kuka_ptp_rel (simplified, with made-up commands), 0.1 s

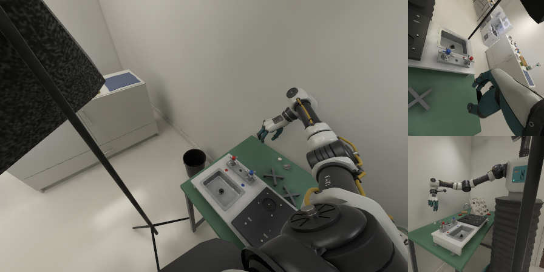R joints 27 61 55 88 -95 -94, 385 -601 1006, 8 -6 -100, 40 92 -2, 40, tips 15 19 124, 24 74 126, 6 74 125, -10 40 66, -22 39 60. Torso joints 462. Base. Head -30 44. Camera 62 -48 1568, 62 -36 -70, -50 -87 0

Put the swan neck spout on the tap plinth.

PTP_REL {A1 -1.00, A2 0.64, A3 0.67, A4 1.12, A5 0.44, A6 0.13}
GRIP(40.0)
SET_base({forward -8.9, left -1.2, turn_left -0.60})
